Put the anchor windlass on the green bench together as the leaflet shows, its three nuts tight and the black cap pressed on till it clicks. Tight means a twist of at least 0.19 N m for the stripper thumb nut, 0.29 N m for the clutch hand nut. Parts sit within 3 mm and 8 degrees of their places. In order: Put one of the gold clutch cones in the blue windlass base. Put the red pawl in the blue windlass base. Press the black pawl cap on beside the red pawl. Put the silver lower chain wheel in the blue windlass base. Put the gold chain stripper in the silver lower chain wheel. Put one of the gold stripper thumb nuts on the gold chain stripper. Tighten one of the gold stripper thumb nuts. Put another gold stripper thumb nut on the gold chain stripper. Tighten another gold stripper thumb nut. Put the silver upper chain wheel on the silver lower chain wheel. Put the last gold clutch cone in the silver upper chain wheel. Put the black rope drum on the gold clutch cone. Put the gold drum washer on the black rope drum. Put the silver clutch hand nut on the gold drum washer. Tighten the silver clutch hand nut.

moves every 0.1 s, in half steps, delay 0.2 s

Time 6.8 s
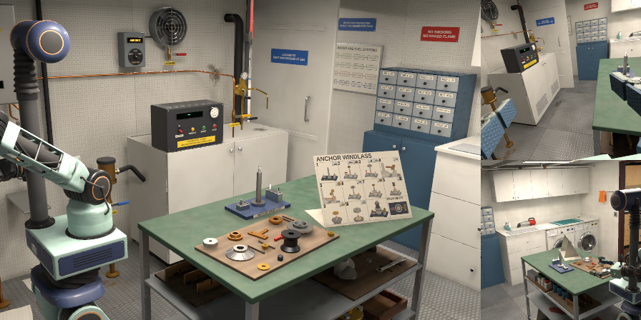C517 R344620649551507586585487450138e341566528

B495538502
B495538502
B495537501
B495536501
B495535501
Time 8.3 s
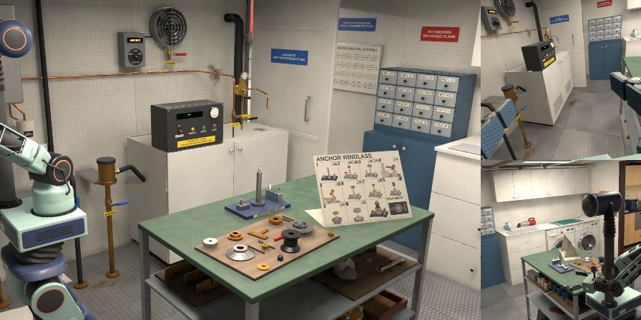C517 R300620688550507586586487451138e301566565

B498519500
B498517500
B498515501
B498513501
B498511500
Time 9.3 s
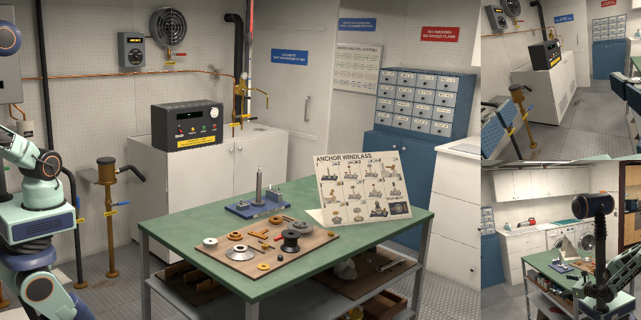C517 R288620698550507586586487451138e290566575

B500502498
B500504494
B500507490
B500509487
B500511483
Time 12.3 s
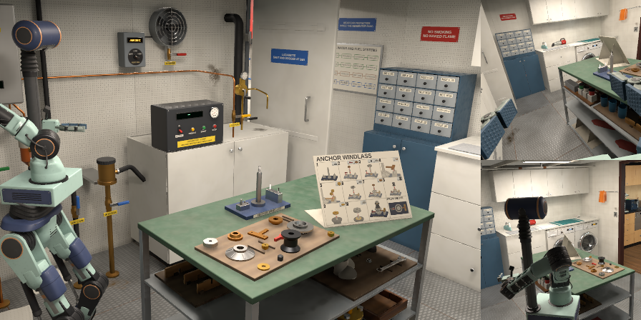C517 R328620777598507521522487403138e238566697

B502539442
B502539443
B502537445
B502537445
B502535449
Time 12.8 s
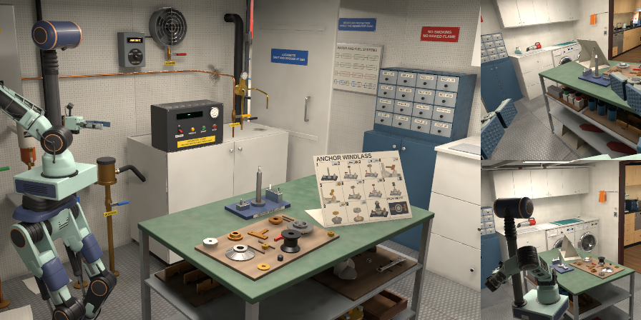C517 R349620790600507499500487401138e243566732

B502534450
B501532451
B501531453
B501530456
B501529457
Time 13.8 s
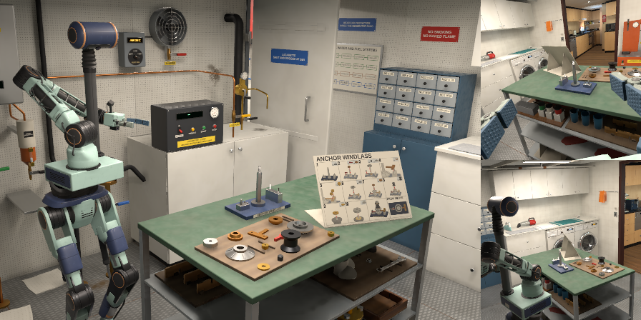C517 R387620800593507463464487408138e266566782

B500518474
B500515478
B501513480
B500511483
B500509487
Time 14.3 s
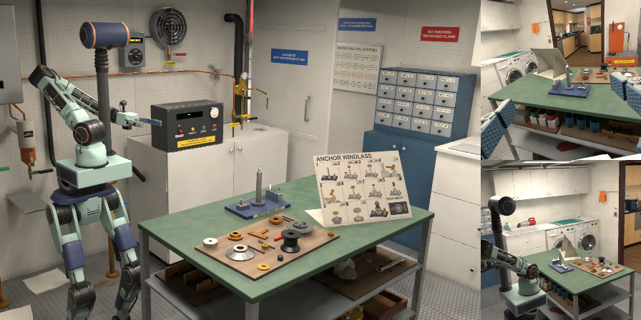C517 R397620801589507455456487411138e275566794

B500507490
B500505493
hold
B500502500
B500507500
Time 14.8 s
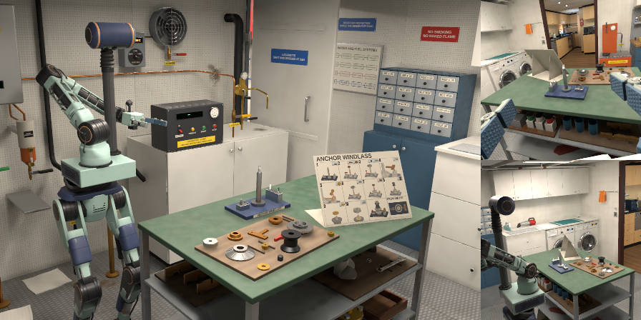C517 R401620801587507451452487413138e278566798

B500514500
B500521500
B500526500
B500529500
B500532500
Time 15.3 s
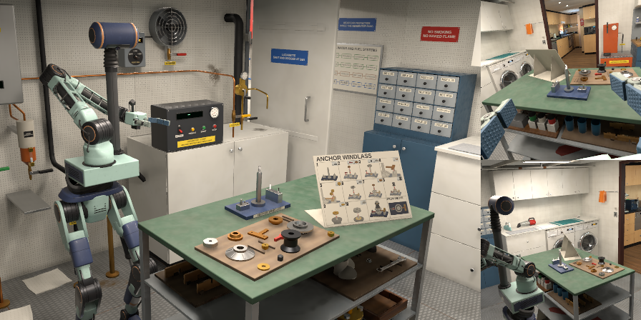C517 R407620806587507451452487413138e285566804

B500534500
B500534500
B500533500
B500529500
B500526500
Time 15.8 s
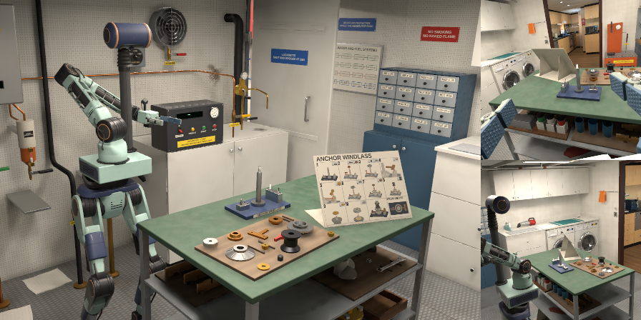C517 R420620817587507451452487413138e298566816

B500521500
B500516500
B500509500
hold
hold
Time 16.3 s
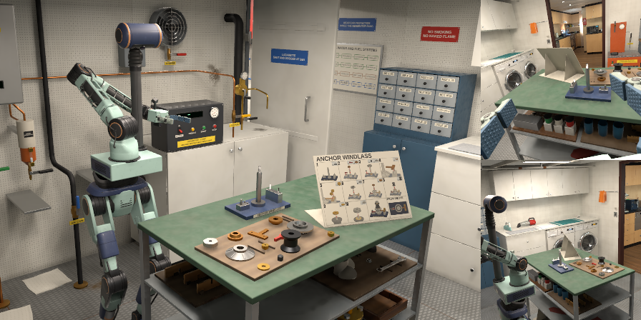C517 R429620825587507451452487413138e306566823

hold
hold
hold
B501502500
B504506500
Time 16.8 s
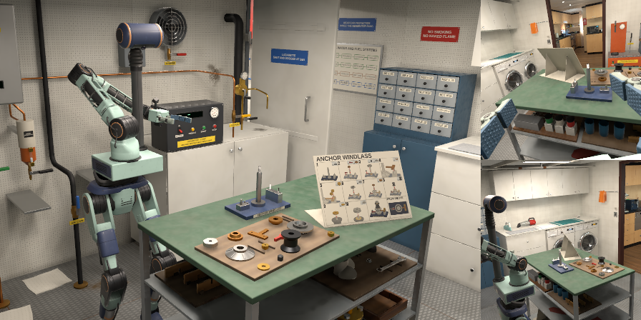C517 R429620825587507451452487413138e306566823

B507512500
B511518500
B514523499
B516527499
B518530500
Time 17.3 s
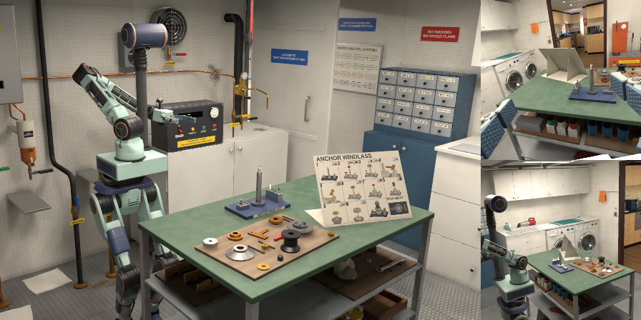C517 R439620827587507451452487413138e315566824

B520532500
B521534499
B522535499
B522536499
B521534500
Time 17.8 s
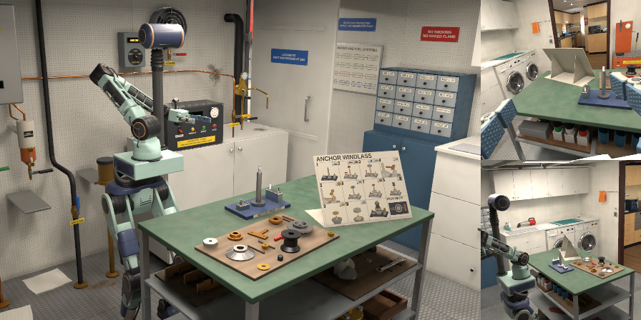C517 R459620830587507451452487413138e336566828

B519532500
B518530500
B516526499
B513521499
B510516500
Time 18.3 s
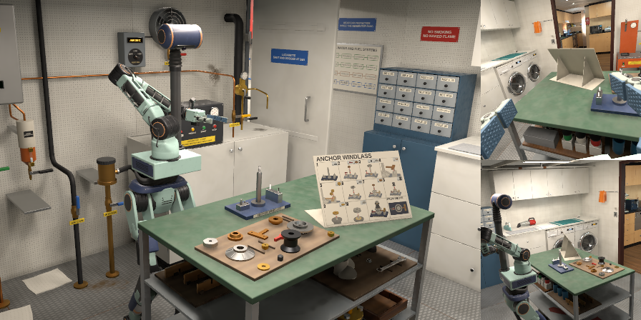C517 R479620833587507451452487413138e356566831

B507511500
B504506500
hold
hold
hold
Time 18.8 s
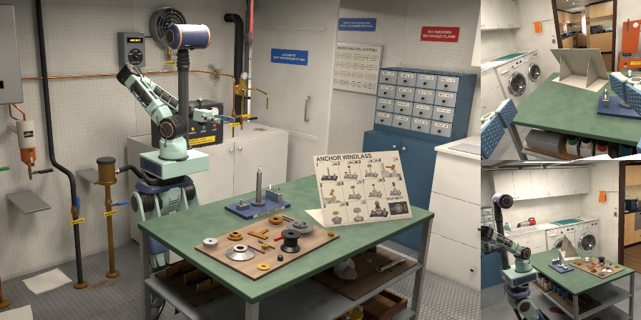C517 R485620834587507451452487413138e362566832

hold
hold
R500500503503500500500
R501496508510502498500
R500490518524504494500
R498484533540506490500
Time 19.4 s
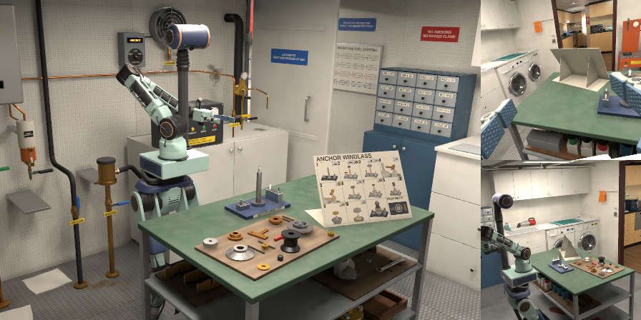C517 R485619835587508451451490413138e362565832

R498474546556510487500e499494492
R498464558570512486500e501492490
R499450570582514483500e500490487
R496432578592516481500e502490486
R494408590602518479500e503488481
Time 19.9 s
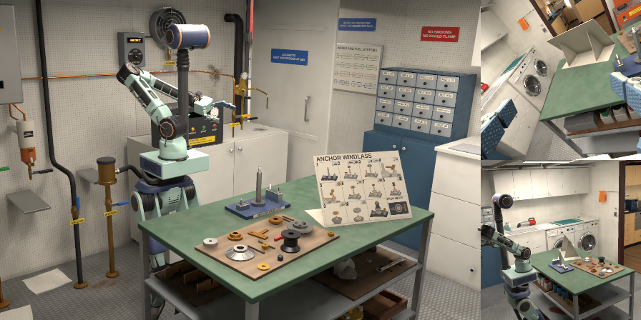C517 R484609851583530453445552435138e363563830

R490388592606516480500e501486480
R487366589611516481500e500486479
R478340584614516484500e501486477
R469320573614512487500e501488474
R461306559611508487500e499490473
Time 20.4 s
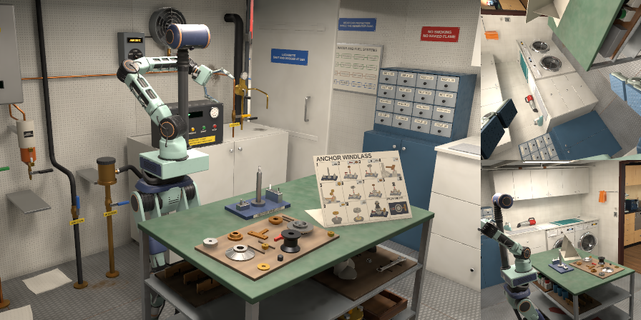C517 R480577874584551482451586515138e364559824

R451292548609504485500e498492477
R445282540605498482500e495498485
R433276532602492476500e489506491
R421284519593488474500e485510493
R413308507580486476500e485512496
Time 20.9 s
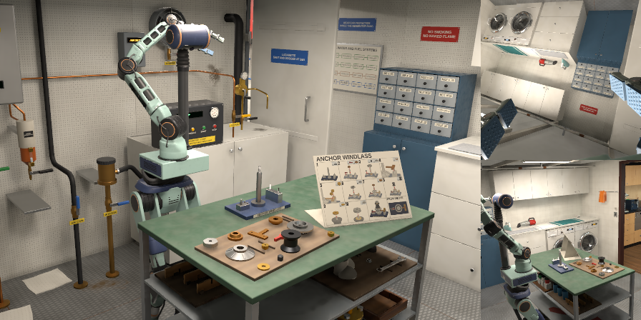C517 R465519886589535529459534584138e364557819

R413340497565484479500e485512496
R420372492552486482500e487510497
R437408491536488486500e488508498
R457442495522492490500e491508498
R483476499511496493500
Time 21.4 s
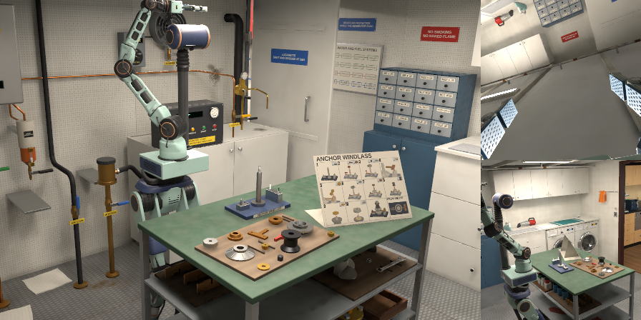C517 R443478885586497551449490586138e361559818

R497494500
hold
hold
hold
R505498497502500501500
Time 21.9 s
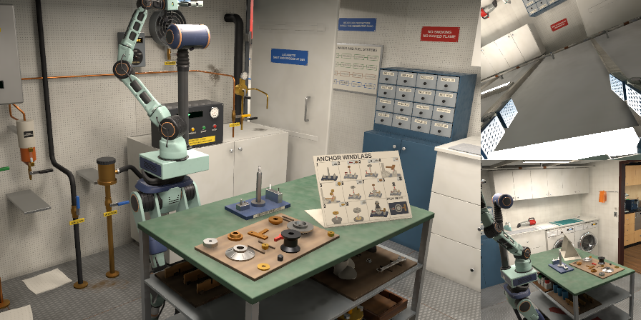C517 R440475884585492552448487584138e360560818

R523490483506502502500
R553474456515504507500
R589462423525504511500
R624454388535506514500
R653454354544510516500e549454476
R676466324551514517500e559450474
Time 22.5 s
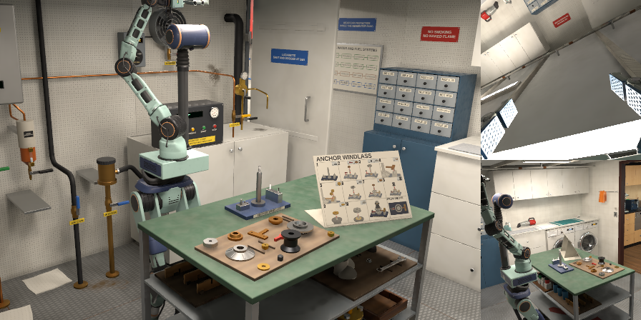C517 R459467868588491547453467582138e367553815

R696484294555518518500e568450469
R704510266558524518500
R698540251560530519500
R686570241558534518500
R668598238557536517500
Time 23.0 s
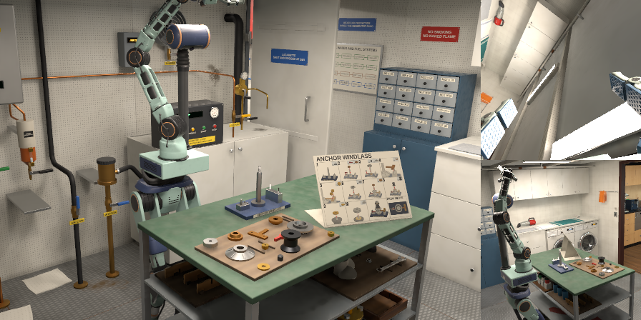C517 R512467811596490524477422559138e388539806

R636618251551538514500
R603628270544540514500e572482464
R576630294538538514500e565488466
R550616333531532510500e555492476
R528594371522528508500e541496482
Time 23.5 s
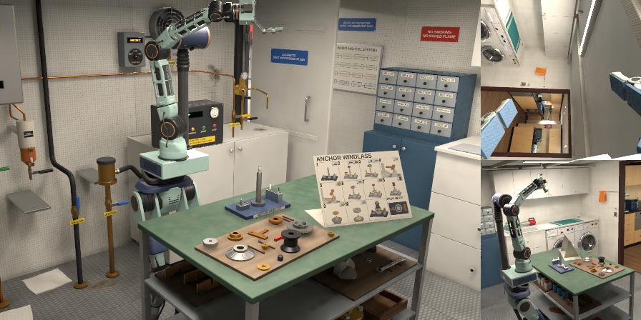C517 R549499746599503489505402520138e410532795

R514570409513522506500
R506538450507512504500
R500514482
hold
R499500502500502500500
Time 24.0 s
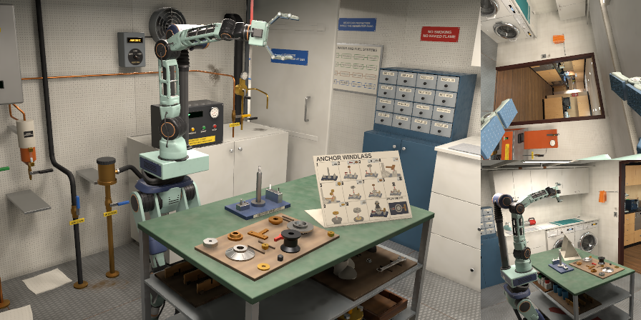C517 R553515725596509475511401507138e418531792

hold
hold
R501498496501502498500
R504498483505506497500
R510500464511510493500
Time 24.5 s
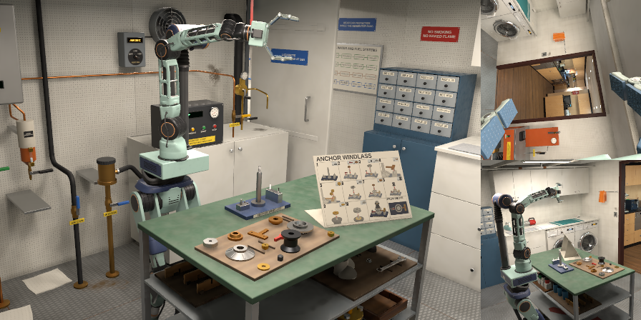C517 R553514725596509474511401507138e417531792

R514504444516514490500
R515518424520520486500
R513536411519526487500
R507552414516526493500
R502562420514524496500
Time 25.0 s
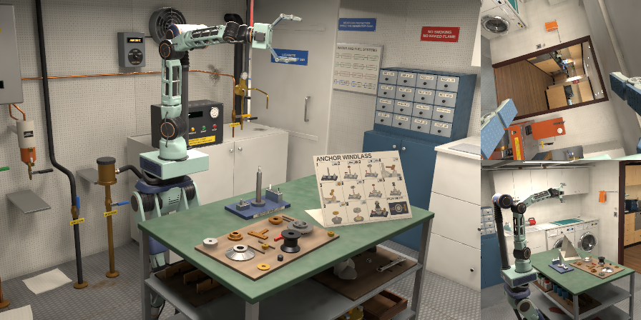C517 R557517711593506462503400492138e425531789

R494570424511524499500
R485580422510526503500
R478592415512526505500e522504477
R470598412513528503500e517504470
R452614402516532503500e519506466
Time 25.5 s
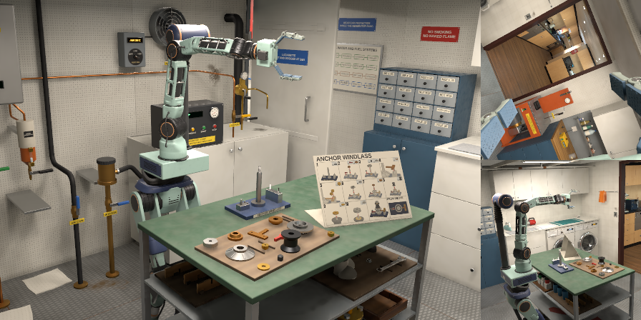C517 R555538687580511442499402479138e433532785

R446616409515532505500e516508466
R435622413516534506500e512510461
R427626417519534506500e511510457
R423632421521534503500e507512451
R423638430524536499500e504516440
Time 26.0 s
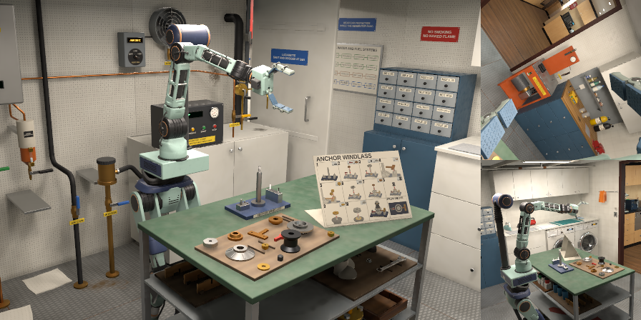C517 R540570662558525422494406465138e437534774

R431638442528536498500e500522429
R444640452533536492500e498530416
R460632463537536484500e491538408
R471626475541536477500e484546405
R478610486540534474500e476550408
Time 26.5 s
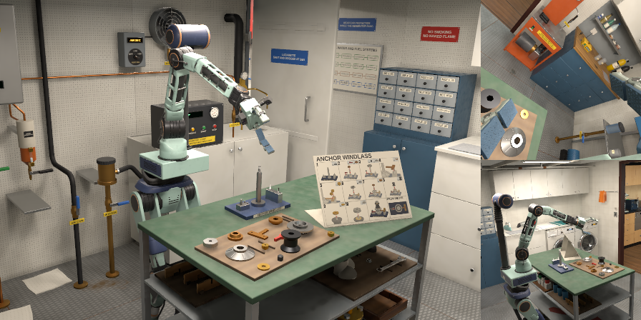C517 R524605647535544417477418447138e436542753

R478596495540534474500e468552415
R479578500540532474500e461554425
R476566503540530474500e455554433
R474552506536530476500e453552441
R475538508532528478500e453550450
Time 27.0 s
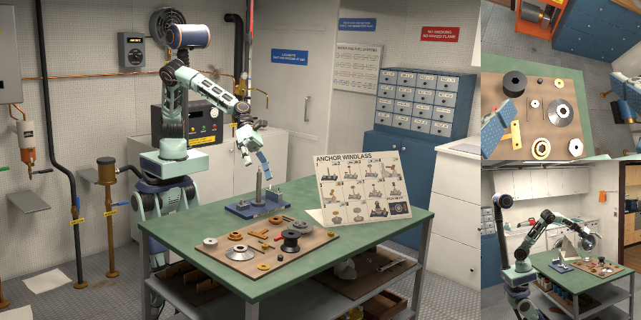C517 R517634645522570432438456435138e427556731

R477530509532524478500e454548458
R475522508531522479500e455544467
R478512507524518484500e461538475
R481508507522514487500e466532479
R485504505518512489500e472526484
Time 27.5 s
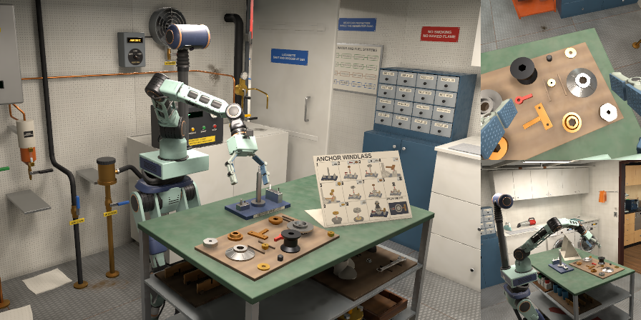C517 R511641648523582448420486442138e415568721

R489502504512508492500e479520490
R493500502508506494500e487512494
R496500502
hold
hold
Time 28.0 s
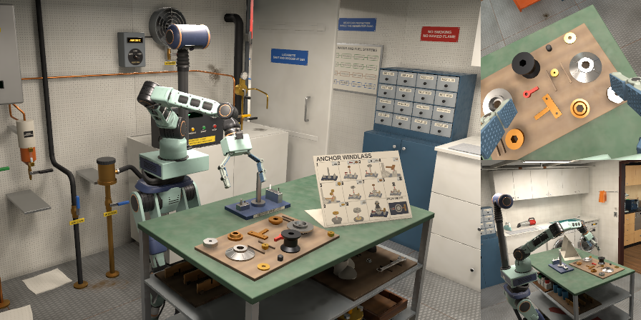C517 R508642649526586456414500449138e410572718

hold
R496518502500494500489
R490538505500490503466
R484562507500484503500
R481578510499480502460
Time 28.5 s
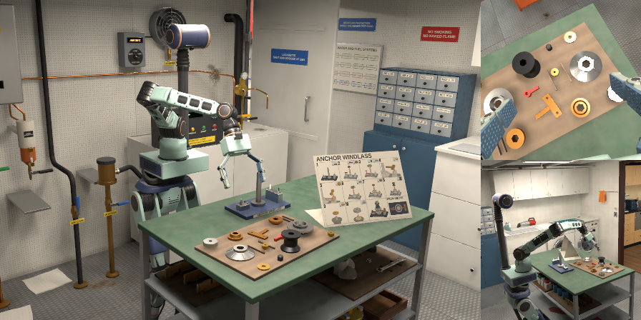C517 R507646650527587458416499446125e409574717

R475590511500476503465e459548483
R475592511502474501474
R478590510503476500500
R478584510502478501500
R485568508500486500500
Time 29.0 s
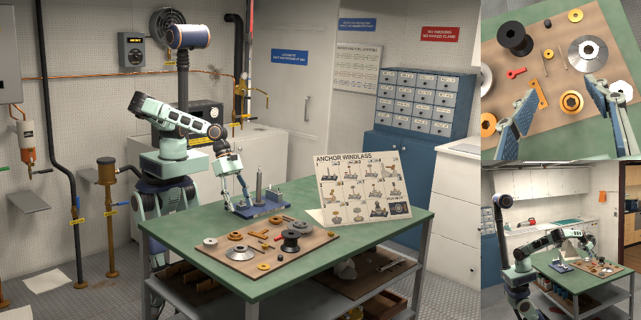C517 R501667652533587464429499430072e399586713

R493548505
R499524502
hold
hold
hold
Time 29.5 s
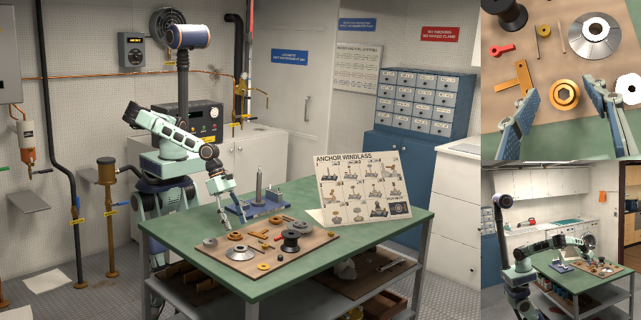C517 R499681654537587467435499424072e397591712

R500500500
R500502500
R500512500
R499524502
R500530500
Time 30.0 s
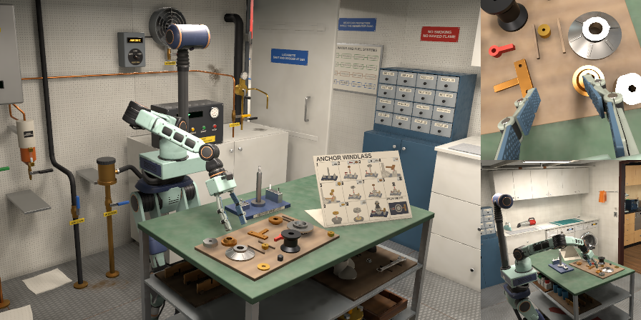C517 R499682654536587467435499424072e397592711

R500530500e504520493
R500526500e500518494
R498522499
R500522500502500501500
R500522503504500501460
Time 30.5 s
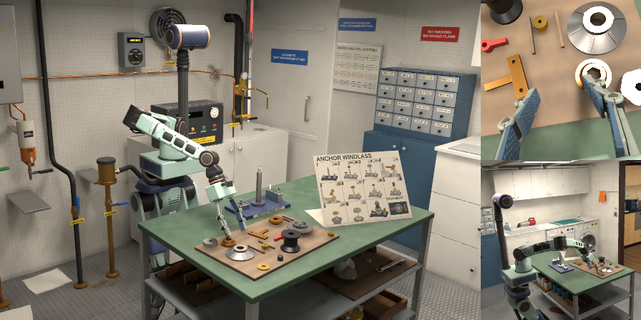C517 R498687653536587466435498424072e397595710

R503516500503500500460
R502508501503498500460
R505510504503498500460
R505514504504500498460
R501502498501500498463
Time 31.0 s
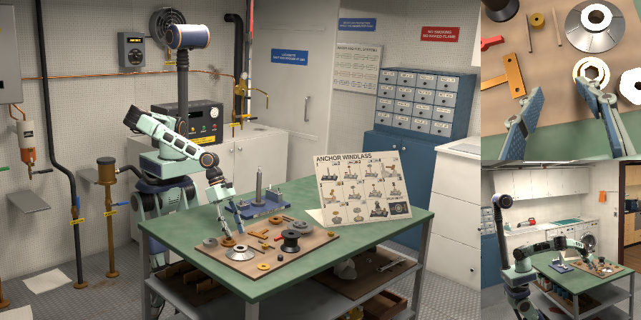C517 R498689654535587467435497424045e398595710

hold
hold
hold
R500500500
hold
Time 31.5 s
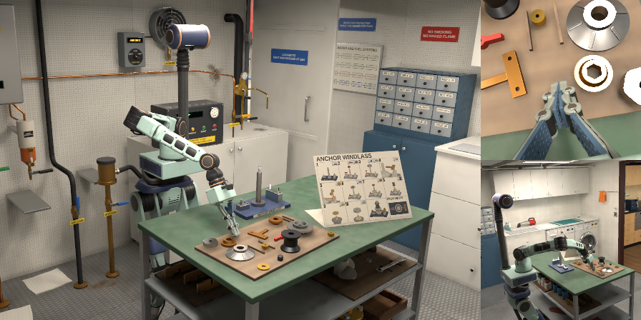C517 R499690654536588467435498424000e398596710

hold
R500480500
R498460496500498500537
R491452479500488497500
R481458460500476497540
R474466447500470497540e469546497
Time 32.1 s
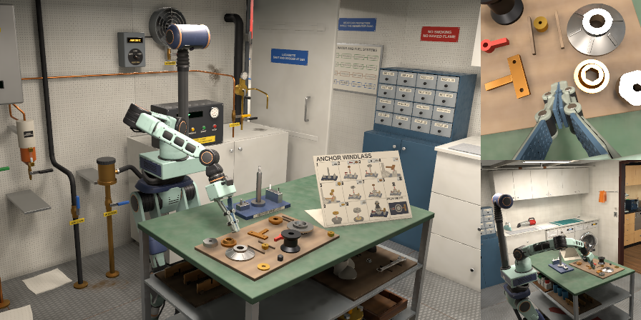C517 R498683652537587469438499422004e396594711

R474476447498468499540e482556490
R481498460500476500540
R490516478500486500529
R496516492
hold
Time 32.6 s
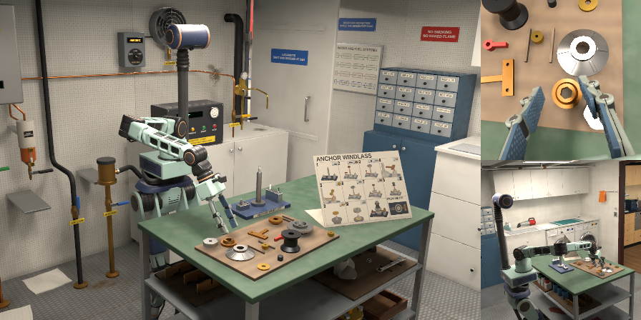C517 R493680641545587479458500409072e392606709

R500500500
hold
R500502500
R502512501
R503524500
R503532500
